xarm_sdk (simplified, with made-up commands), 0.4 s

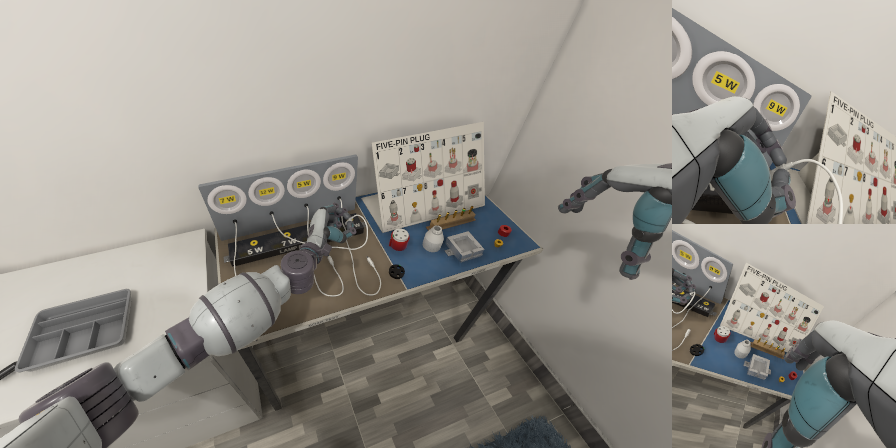R 427 -477 381, 0 0 -100, 100 0 0, 119, tips 21 -14 152, 30 130 154, 6 130 155. L 757 -106 112, 42 -84 -35, -90 -33 -28, 0, tips 24 -44 133, 27 -69 135, 9 -55 79. Base. Head -5 46. Camera 134 -7 748, 69 -6 -72, -9 -100 0
right.set_servo_cartesian([427.3, -476.5, 381.0, 180.0, 0.0, 89.9])
right.set_gripper_position(850)
right.move_thumb(21.3, -13.6, 151.9)
right.move_index(29.9, 129.6, 153.6)
right.move_middle(5.7, 130.3, 154.5)
left.set_servo_cartesian([757.4, -106.4, 112.2, -140.7, -63.4, -106.2])
left.set_gripper_position(0)
left.move_thumb(23.8, -44.1, 132.9)
left.move_index(27.3, -69.4, 135.0)
left.move_middle(8.6, -55.0, 78.9)
base.move(0.0, 0.0, 0.0)
head.move(-5.0, 46.0)

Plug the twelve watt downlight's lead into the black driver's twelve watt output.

right.set_servo_cartesian([427.3, -476.7, 381.3, 179.9, -0.1, 89.9])
left.set_servo_cartesian([782.8, -135.7, 100.4, -167.3, -74.8, -56.5])
left.set_gripper_position(4)
left.move_thumb(24.9, -50.1, 130.4)
left.move_index(28.1, -63.6, 132.0)
left.move_middle(8.6, -55.0, 78.8)
base.move(0.0, 0.2, 0.0)
head.move(-5.1, 46.0)
